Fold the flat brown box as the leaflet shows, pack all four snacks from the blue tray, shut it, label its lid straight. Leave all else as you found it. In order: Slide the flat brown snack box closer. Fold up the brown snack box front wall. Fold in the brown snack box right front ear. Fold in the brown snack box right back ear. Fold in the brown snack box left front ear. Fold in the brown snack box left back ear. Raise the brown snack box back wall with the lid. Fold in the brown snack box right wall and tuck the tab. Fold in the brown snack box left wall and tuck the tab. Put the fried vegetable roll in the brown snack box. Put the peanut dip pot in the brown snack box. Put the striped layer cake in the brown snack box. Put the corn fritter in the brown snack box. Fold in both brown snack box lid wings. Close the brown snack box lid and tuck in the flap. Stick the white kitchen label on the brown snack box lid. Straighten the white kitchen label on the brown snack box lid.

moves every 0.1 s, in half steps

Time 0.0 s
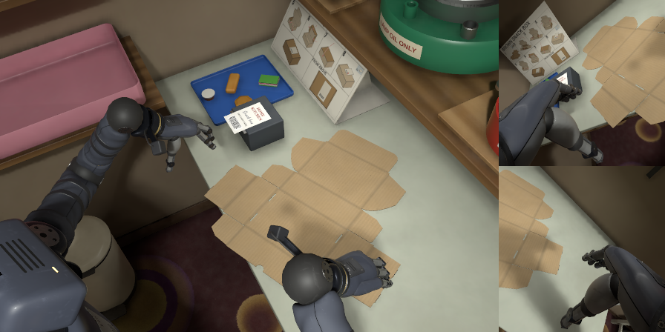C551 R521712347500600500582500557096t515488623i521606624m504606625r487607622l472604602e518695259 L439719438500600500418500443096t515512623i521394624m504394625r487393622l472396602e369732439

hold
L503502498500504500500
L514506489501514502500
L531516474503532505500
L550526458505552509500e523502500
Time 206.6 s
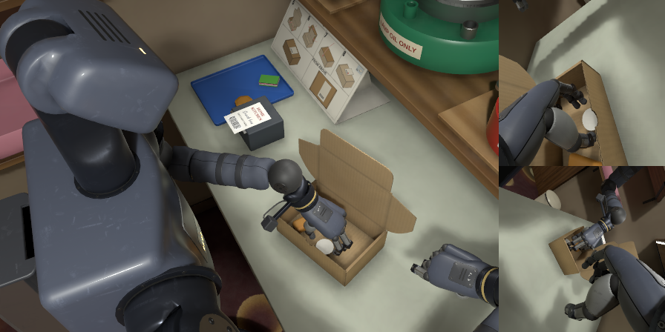C551 R565720353509590543412488546047t515505624i515589625m506544574r490541566l478539560e525691275 L516752395501599512416495554050t515486624i524421625m507420626r490460566l479461559e421709428

L500412500
L494420506500498500500
L486432515500494500500
L470452532501484502500
L449478552503472501500
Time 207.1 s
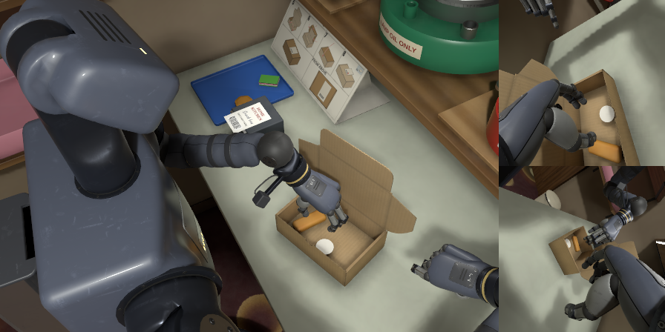C551 R565720353509590543412488546047t515505624i515589625m506544574r490541566l478539560e525691275 L511734400500599512411495546050t515486624i524421625m507420626r490460566l479461559e421707433

L436494564503466501500e417482506
L431500568504466500500
L431500568505464501500
L434500568504464502500
L438502571504464502500
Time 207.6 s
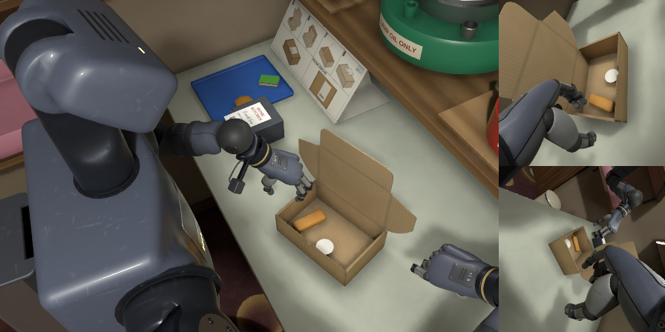C551 R565720353509590543412488546047t515505624i515589625m506544574r490541566l478539560e525691275 L492733419495599515401493514050t515486624i524421625m507420626r490460566l479461559e397699434

L441502573505464501500
L451502577504466500500
L462502584504466500500e459480487
L476504592505466501500
L489504598505466501500
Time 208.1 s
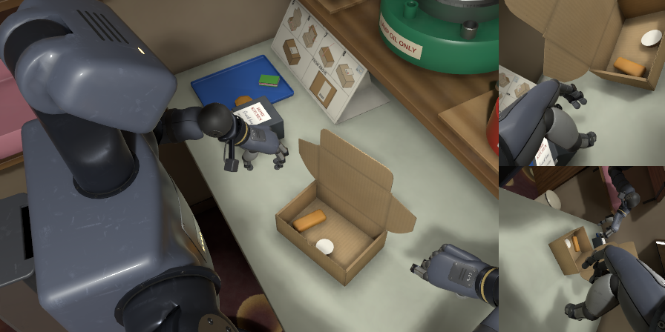C551 R565720353509590543412488546047t515505624i515589625m506544574r490541566l478539560e525691275 L482734442490598516402493481050t515486624i524421625m507420626r490460566l479461559e383692432

L498504602504466502500
L504504603503466501500
L504504603504468500500
L504504603504468500500
L503504606505466501500
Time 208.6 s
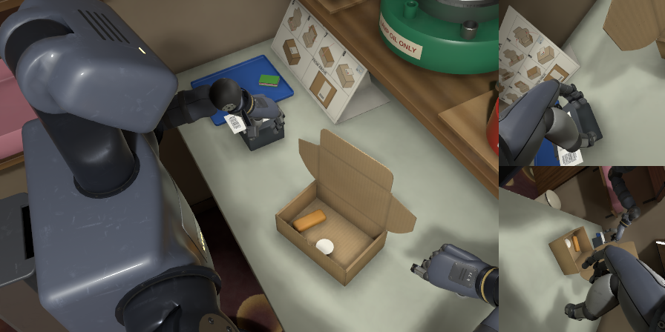C551 R565720353510590543412488546047t515505624i515589625m506544574r490541566l478539560e525691275 L482735467485598515412494454050t515486624i524421625m507420626r490460566l479461559e389694435

L503504606505466501500
L505504605504468500500
L505504605504468500500
L504504603504466500500
L504504603504466500500
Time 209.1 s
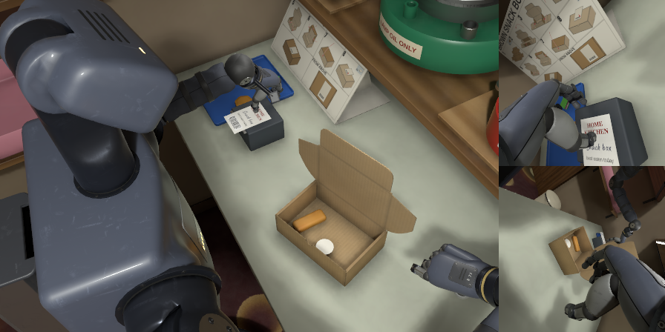C551 R565720353510590543412488546047t515505624i515589625m506544574r490541566l478539560e525691275 L483736497481597512431495428050t515486624i524421625m507420626r490460566l479461559e402697441

L505504605505468501500
L503502606505468501500
L503502606505466501500
L505504605504466500500
L505504605504468500500
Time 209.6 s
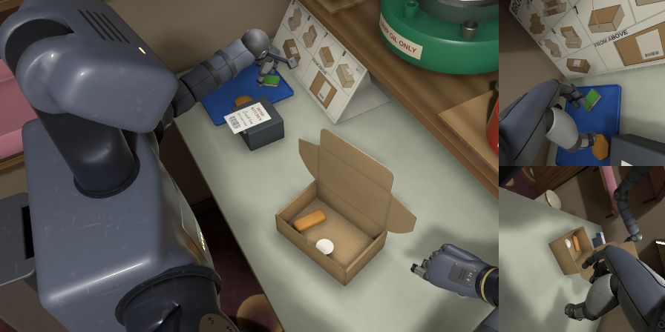C551 R565720353510590543412488546047t515505624i515589625m506544574r490541566l478539560e525691275 L484737528477597508460498408050t515486624i524421625m507420626r490460566l479461559e421694450

L505504605505468501500
L505502581505474501500
L502500538
hold
hold
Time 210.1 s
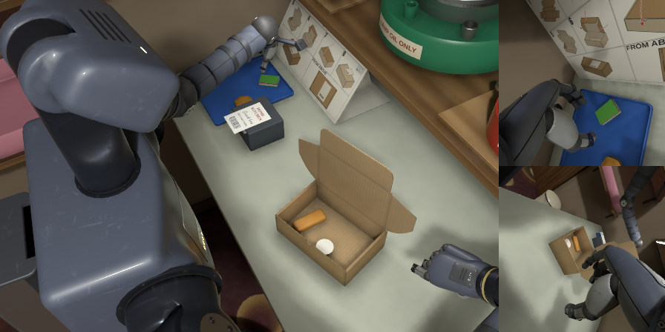C551 R565720353509590543412488546047t515505624i515589625m506544574r490541566l478539560e525691275 L485738542475597506474499403050t515486624i524421625m507420626r490460566l479461559e435688456

hold
hold
hold
L502500499
L502500499
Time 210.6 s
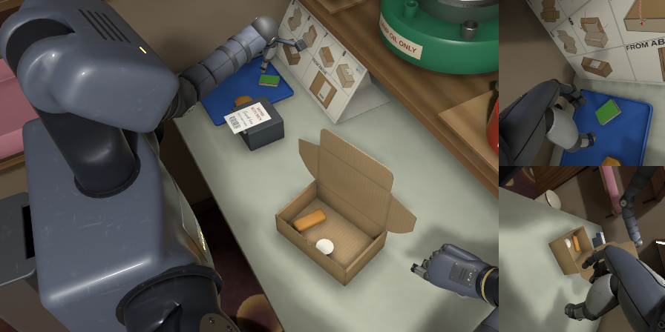C551 R565720353509590543412488546047t515505624i515589625m506544574r490541566l478539560e525691275 L485738542475597507474500404050t515486624i524421625m507420626r490460566l479461559e435688456

hold
hold
hold
L501526513500498500500
L505552527
L506562529500498500500
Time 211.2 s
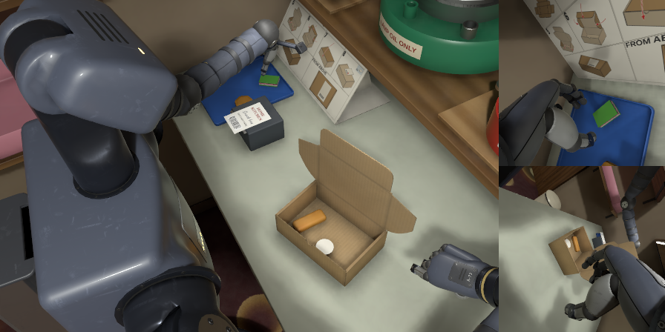C551 R565720353510590543412488546047t515505624i515589625m506544574r490541566l478539560e525691275 L485743545475597506475500403050t515486624i524421625m507420626r490460566l479461559e440687457

L506560522
L503554512
L500546504
L500536500
L500526500
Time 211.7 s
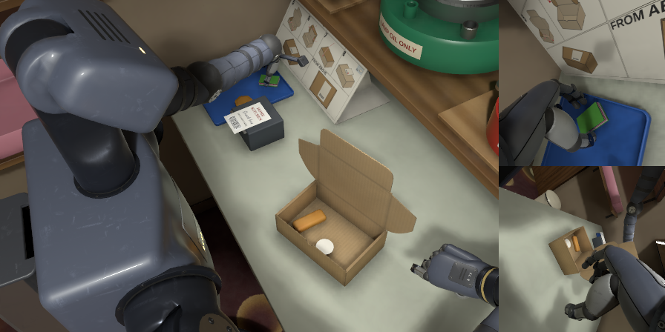C551 R565720353510590543412488546047t515505624i515589625m506544574r490541566l478539560e525691275 L486757548475597506475499403050t515486624i524421625m507420626r490460566l479461559e452680458

L500514500
hold
hold
Lt500496500i500504500m500505500
Lt500495500i500505500
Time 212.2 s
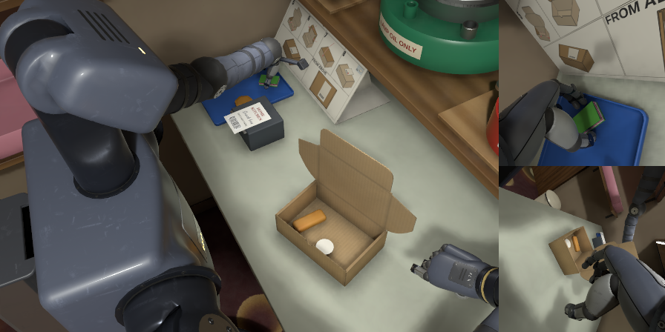C551 R565720353510590543412488546047t515505624i515589625m506544574r490541566l478539560e525691275 L486759548475597506475500403048t515485624i524422625m507422626r490460566l479461559e455678459

Li500505500m500506500
Lt500496500i500505500m500506500
Lt500496500i500505500m500506500
Lt500496500i500505500m500506500
Lt500496500i500505500m500506500
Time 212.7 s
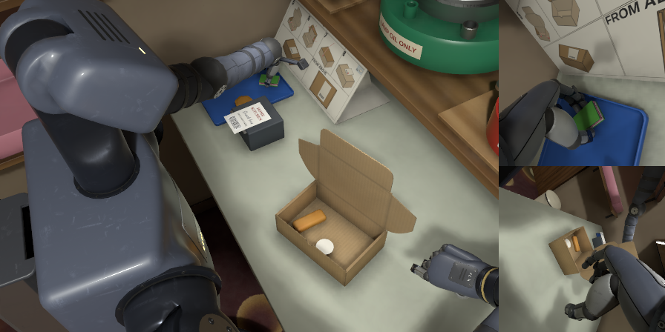C551 R565720353509590543412488546047t515505624i515589625m506544574r490541566l478539560e525691275 L486759548475597506475500403034t515479625i524429625m506430626r490460566l479461559e454678459

Lt500501500i500505500m500500499
Li500505500
Lt500495499i500501500m500504499
Lt501490498m500505499r500500497l500500498
hold
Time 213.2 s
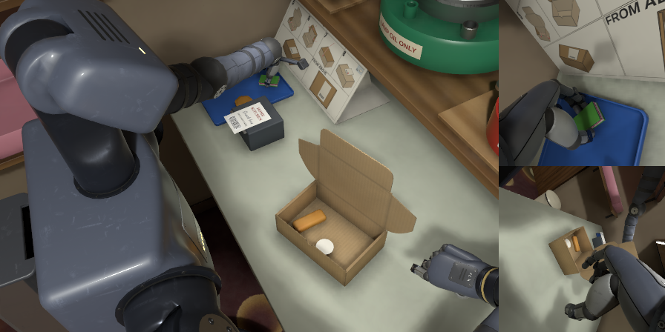C551 R565720353509590543412488546047t515505624i515589625m506544574r490541566l478539560e525691275 L486759548475597506475500403032t515479624i524432626m507433625r490460566l479461559e454678459

Lt500492499i500501499r500500497l501500497
Lt500494499i500502499r500500497
Lm500504499r500500497l501499498
L500498500l500499498
L500484500
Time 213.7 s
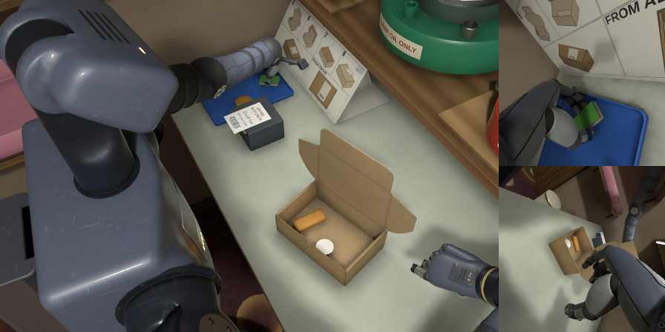C551 R565720353509590543412488546047t515505624i515589625m506544574r490541566l478539560e525691275 L486759548475597506475500403029t515477624i524432625m507433625r490460561l479460555e454679458

L500464500r500499498l500500499
L498438501
L497420499
L499416494500502500500
L500422484500504500500
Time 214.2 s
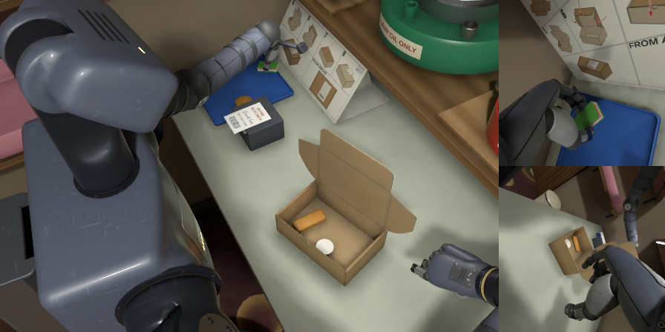C551 R565720353509590543412488546047t515505624i515589625m506544574r490541566l478539560e525691275 L486742547475597507475500403029t516477624i524432625m507433625r490459559l478460554e442685458

L500440465500512500500
L498462443500520500500
L496480420499528498500e416530476
L494492405499534498500
L494498398498536501500
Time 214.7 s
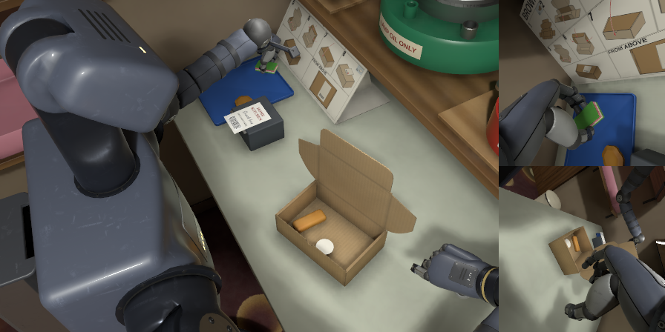C551 R565720353509590543412488546047t515505624i515589625m506544574r490541566l478539560e525690275 L485733533477597511458501409028t516477624i524433625m507434625r490459559l478460554e422692453

L496502397498538501500
L498502396500538500500
L498502396499536498500
L496502397497536499500
L494502398498538501500
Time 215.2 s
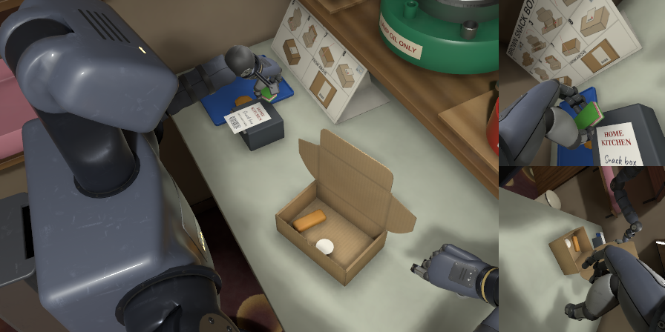C551 R565720353509590543412488546047t515505624i515589625m506544574r490541566l478539560e525690275 L484733502482596519427500432028t516477624i524433625m507434625r490459559l478460554e402695443

L496502397500538500500
L497502399499536498500
L496502397497536499500
L496500397498538501500
L497500399500538500500m499504499r500499499
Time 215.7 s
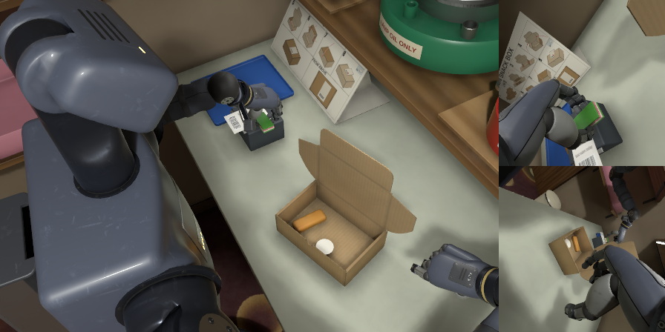C551 R565720353509590543412488546047t515505624i515589625m506544574r490541566l478539560e525690275 L483733474490596524408500461028t516477624i524433625m507434625r490459559l478460554e387692436

L495500400499536498500
L494502398497536499500
L495502400498536501500
L496500402500536500500
L500500404500536500500
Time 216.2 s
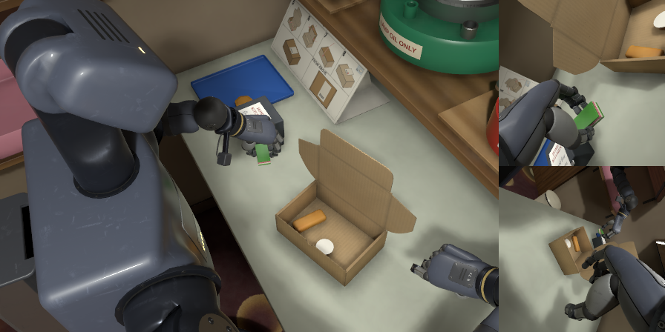C551 R565720353509590543412488546047t515505624i515589625m506544574r490541566l478539560e525690275 L482733446499596526400500495028t516477624i524433625m506434625r490458559l478460554e379688433

L512502411498538501500
L526502419497538499500
L542504430499536498500
L555504441500536500500
L568504450498536501500
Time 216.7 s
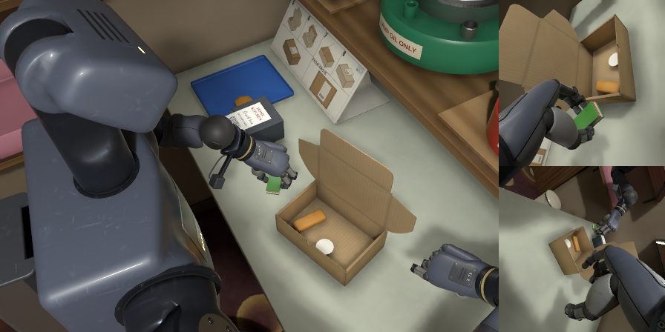C551 R565720353510590543412488546047t515505624i515589625m506544574r490541566l478539560e525691275 L491734425508596525405500530028t516477624i524433625m506434625r490458559l478460554e387691439

L575504454498538501500
L579506457499538498500
L579504457499536498500
L579504457497536499500
L579504457498536501500
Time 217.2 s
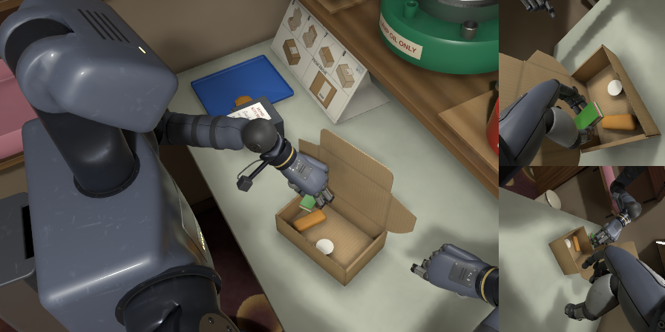C551 R565720353510590542412488546047t515505624i515589625m506544574r490541566l478539560e525691275 L512736413516597521421500561028t516477624i524433625m506434625r490458559l478460554e412697445

L579504457500536500500
L573502458499534498500t499496500e589514488
L546500475499522498500
L515500491
Lt499495499i499502500m500504499
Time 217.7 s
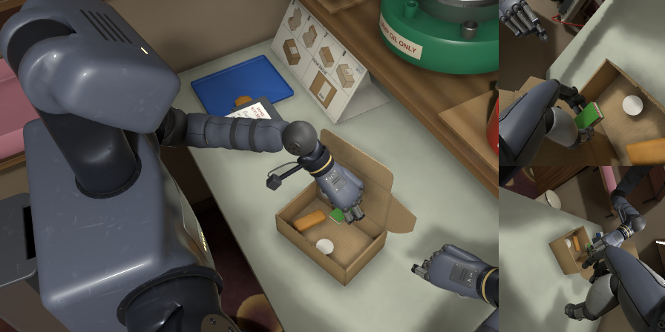C551 R565721353509590543412488546047t515505624i515589625m506544574r490541566l478539560e525691275 L527737404520597517437499578028t515477624i524433625m506434625r490458559l478460554e431700443

hold
hold
hold
L500528500
L498556501
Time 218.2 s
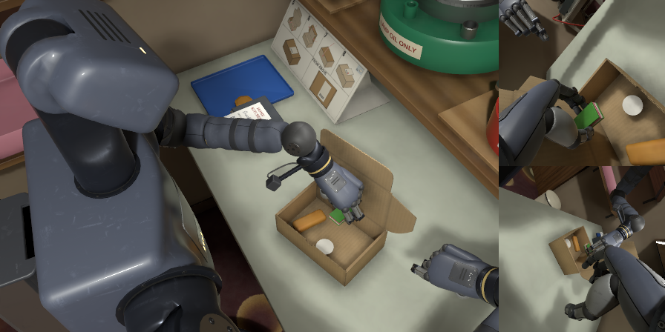C551 R565720353509590543412488546047t515505624i515589625m506544574r490541566l478539560e525691275 L527739404520596517437500578028t515477624i523433625m506434625r490458559l478460554e430701443

L497568499
L498566501
L500560500
L499550498
L499538498
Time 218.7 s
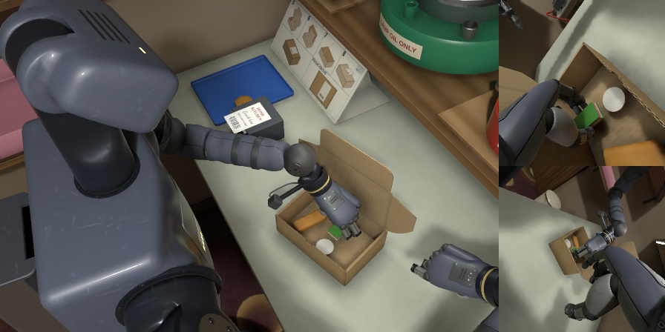C551 R565720353509590543412488546047t515505624i515589625m506544574r490541566l478539560e525691275 L527756404520597517437500578028t515477624i523433625m506434625r490458559l478460554e428703439

L498526501
L498514501
hold
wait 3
L500498500
hold
